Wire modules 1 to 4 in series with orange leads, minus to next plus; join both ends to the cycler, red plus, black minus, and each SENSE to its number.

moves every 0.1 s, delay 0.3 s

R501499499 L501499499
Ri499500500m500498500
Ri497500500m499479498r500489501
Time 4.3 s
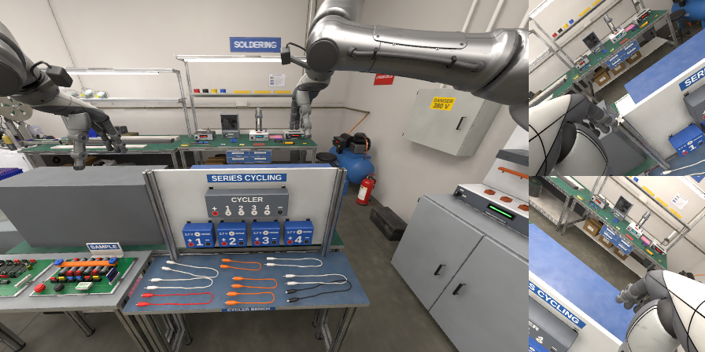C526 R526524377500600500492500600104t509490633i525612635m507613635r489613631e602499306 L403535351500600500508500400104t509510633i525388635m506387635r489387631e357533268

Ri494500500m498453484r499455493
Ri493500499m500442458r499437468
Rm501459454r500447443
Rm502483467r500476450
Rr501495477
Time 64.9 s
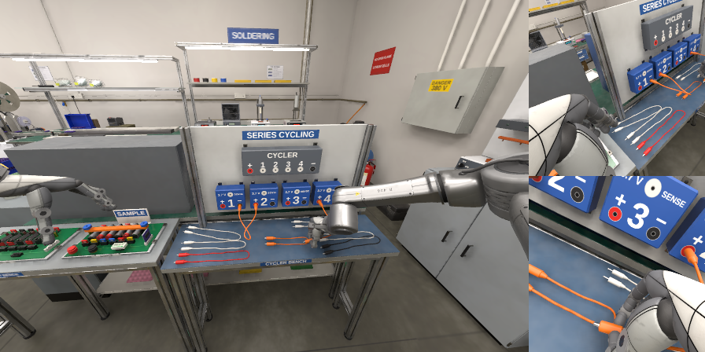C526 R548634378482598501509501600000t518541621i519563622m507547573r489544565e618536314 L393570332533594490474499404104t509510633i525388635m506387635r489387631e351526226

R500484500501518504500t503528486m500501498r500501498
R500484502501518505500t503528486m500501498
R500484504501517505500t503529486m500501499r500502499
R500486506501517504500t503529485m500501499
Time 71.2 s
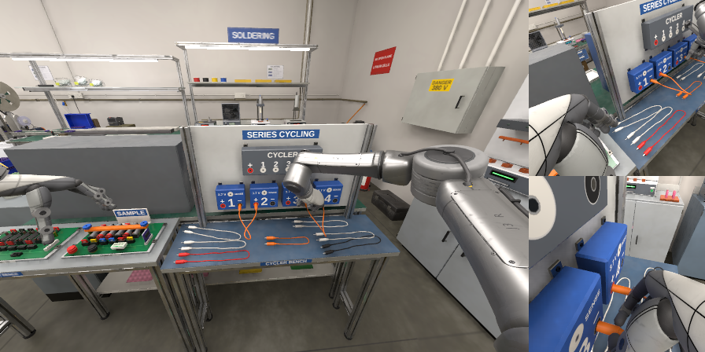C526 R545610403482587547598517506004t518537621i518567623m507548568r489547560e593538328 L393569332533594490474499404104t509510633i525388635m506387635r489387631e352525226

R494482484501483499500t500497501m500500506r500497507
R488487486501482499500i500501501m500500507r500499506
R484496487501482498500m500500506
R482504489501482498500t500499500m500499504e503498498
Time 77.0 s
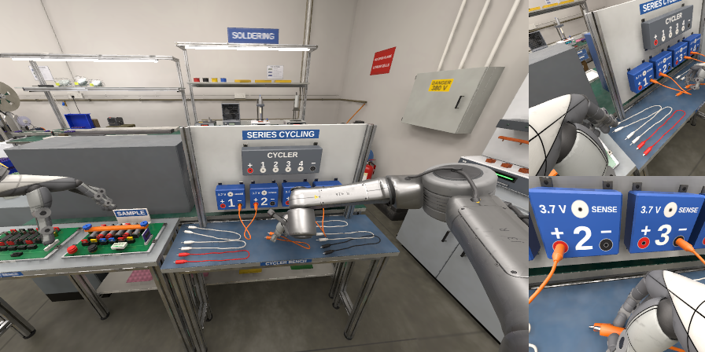C526 R512627380453587516544508589000t518538622i519562623m507547571r489545562e600546326 L393569332533594490474499404104t509510633i525388635m506387635r489387631e352526226

R512485504497519502500t501516494i502485493
R513486505497518502500t501516494
R514487505497518502500t501516494
R514488507497518502500t501514495i500487494
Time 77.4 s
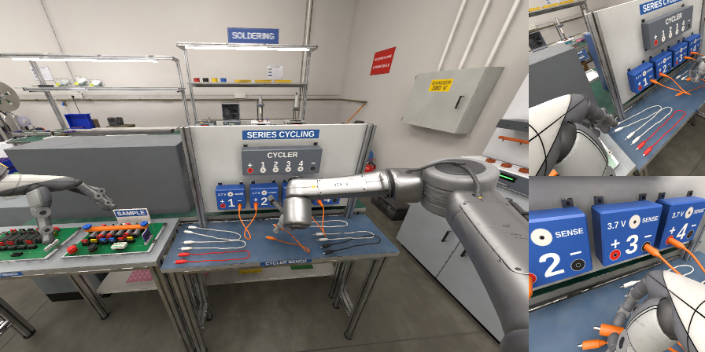C526 R517619382456586526570514570000t518539621i521562623m507548568r489546560e598543326 L393569332533594490474499404104t509510633i525388635m506387635r489387631e352526226

R513489508497518502500t501512496i500489495
R512490510497519502500t501513494i500488493
R511491512497519502500t502515493i502486492
R508493514498518501500t502516493i503485492
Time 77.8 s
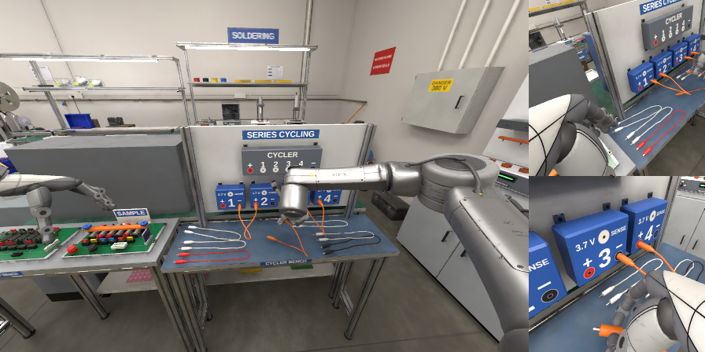C526 R522615385461586533584519551000t518539622i521562623m507548568r488546560e597541327 L393569332533594490474499404104t509510633i525388635m506387635r489387631e352526226

R506494516498518501500t502516493i503485492
R503497517498516502500t502516494
R502500517498513502500
R501500510499507501500
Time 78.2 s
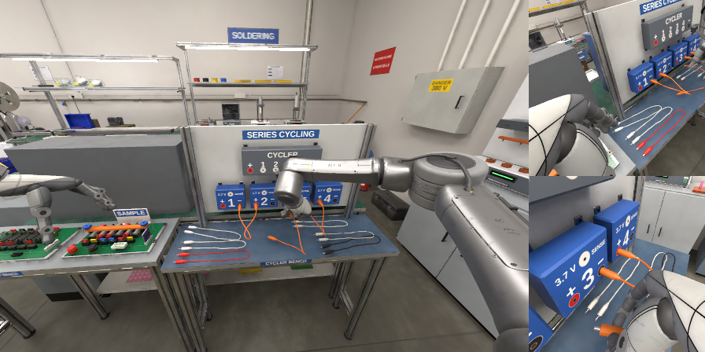C526 R527611391469586539594523524000t518539622i522562623m507548568r488546560e593541329 L393569332533594490474499404104t509510633i525388635m506387635r489387631e352526226

R501499503
Rt502514495i501488494
Rt502509497i500493497
R501500500t502508497
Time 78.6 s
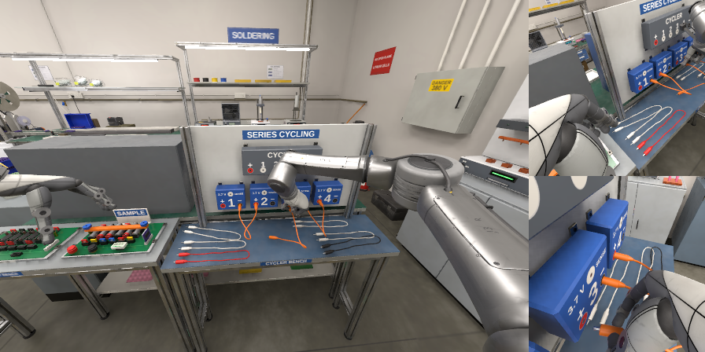C526 R528611397474587542596526505000t518539622i520562623m507548568r488546560e586543331 L393569332533594490474499404104t509510633i525388635m506387635r489387631e352525226

R502500504500501500500t502513495i501488494
R504500507499503500500i502487493
R503500508t503515494i503486493
R501500507
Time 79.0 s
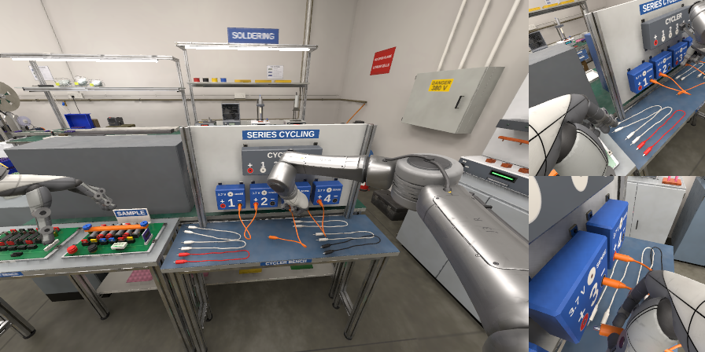C526 R528611398474587542596526505000t518539622i519562623m507548568r488546560e586543331 L393569332533594490474499404104t509510633i525388635m506387635r489387631e352526226

R500499504
R500498501
R500498501t503517493i502483491
R500499501t503520491i503480489
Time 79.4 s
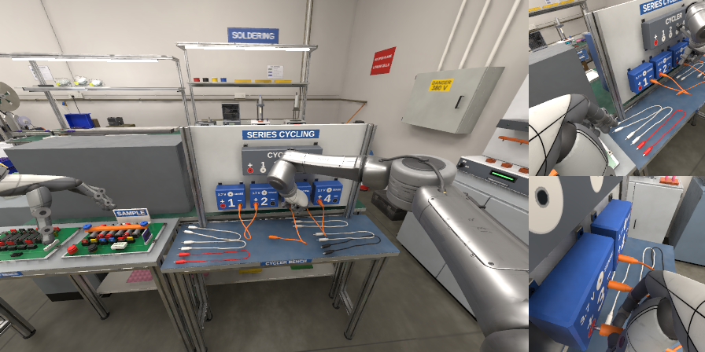C526 R529611401476587542597526503000t518539622i520562623m507548568r488546560e584544332 L393569332533594490474499404104t509510633i525388635m506387635r489387631e352525226

R499498501t503523489i503477486
R499498502t504526487i504475484
R500499502t504529485i506474482
R501499503t504530484i506473481
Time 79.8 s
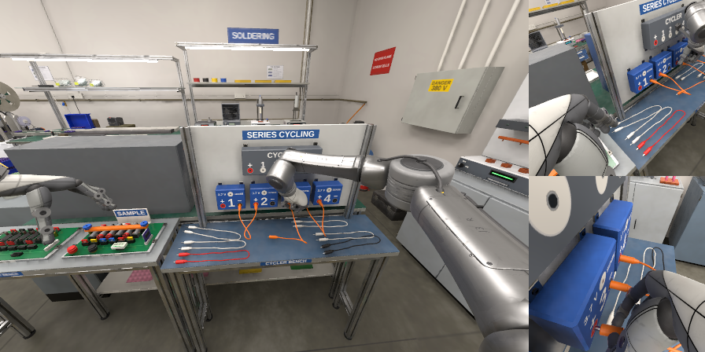C526 R528611402476587542597526502000t518539622i520562623m507548568r488546560e583544332 L393569332533594490474499404104t509510633i525388635m506387635r489387631e352526226

Rt504530484
R501500504500500500500t504530484i506473482
R502500504t504530484
R502500504t504530484
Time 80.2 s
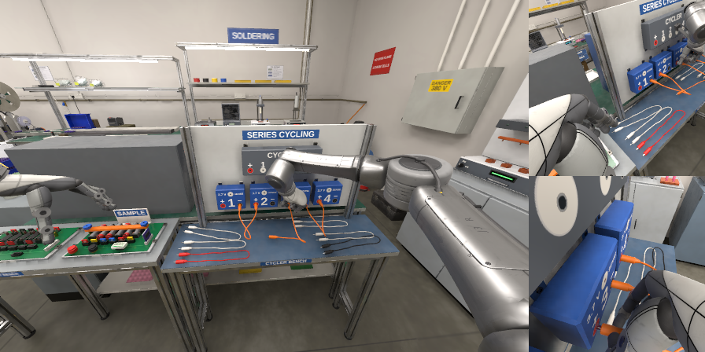C526 R528611403476587542597526503000t518539622i519561623m507548568r488546560e583544332 L393569332533594491474500404104t509510633i525388635m506387635r489387631e352526227

R502500505t504530484
Rt504530484
R502501506t504530484
Rt504531484
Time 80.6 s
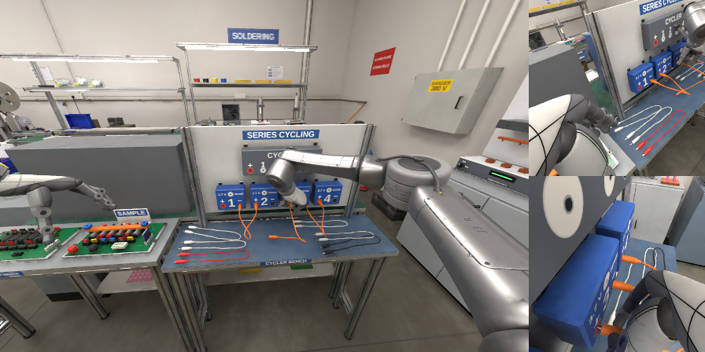C526 R528611403476588542597526503000t518539622i519561623m507548568r488546560e583544333 L393569332533594491474500404104t509510633i525388635m506387635r489387631e352526227

R502501507t503530484i506473481
Rt503530484
R502501508t504530484
R502501506t504531484
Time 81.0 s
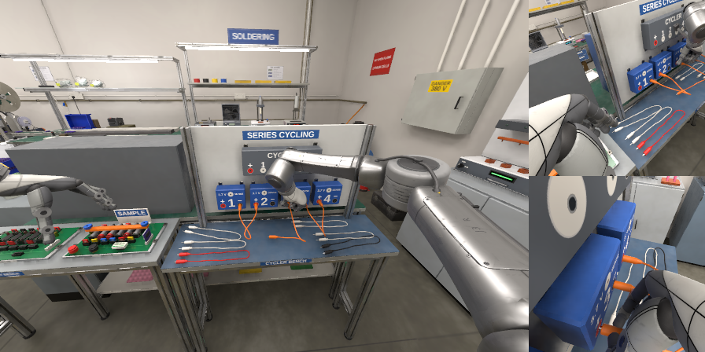C526 R528611404476588542597526503000t518539622i519561623m507548568r488546560e582544333 L393569332533594491474500404104t509510633i525388635m506387635r489387631e352526227

R503500506t504530485
Rt504530485
R502501507t504531484
Rt504531484
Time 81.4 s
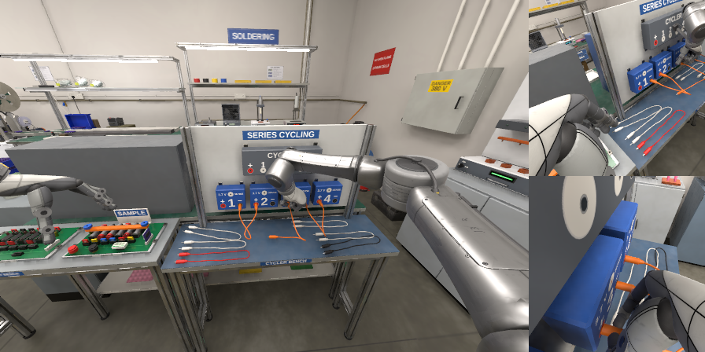C526 R528611405476588542597526503000t518539622i519561622m507548568r488546560e582544333 L393569332533594491474500404104t509510633i525388635m506387635r489387631e352526227

Rt504531484
Rt504531484
R503500506t502524490i504479488
R502500502t501508497i502492496
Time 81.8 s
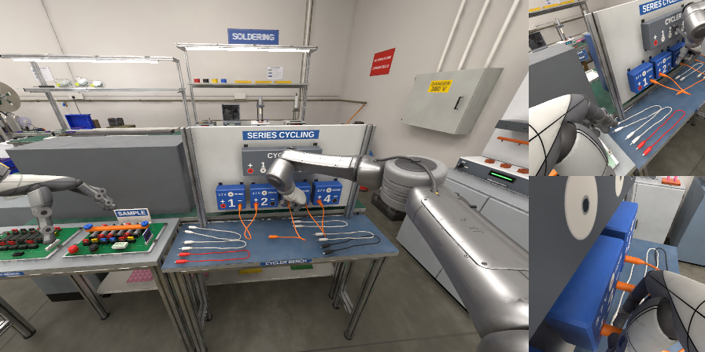C526 R528611405476588542597526503000t518539621i519561622m507548568r488546560e581545334 L393569333533594491474500404104t509510633i525388635m506387635r489387631e351526228

R502500499t500499500i499500500
R501500498i500501500
R501499497
R501498496t500501500i500501500
R502497495t500498500i499503500
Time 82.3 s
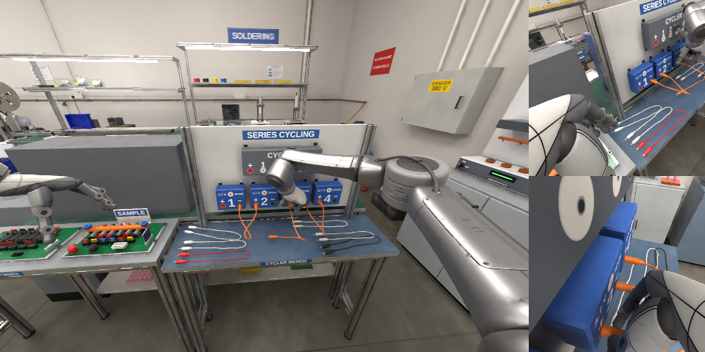C526 R528611404476587542597526503003t517536622i519562622m507548568r488546560e582544332 L393569332533594490474499404104t509510633i525388635m506387635r489387631e351526227

R503492491t500496500i499504500
R505486487500499500500
R504481484499494498500i500503500m500499505r500498504
R501479482499489495500i500503501m500498508r501497507
